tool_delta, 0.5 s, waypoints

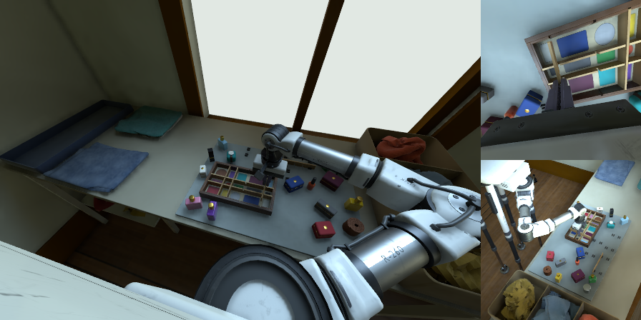R 103 528 364, 0 100 -2, -94 0 34, 3. Base. Camera 621, 0 74 68, 100 0 0

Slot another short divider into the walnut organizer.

R510504511500501493497
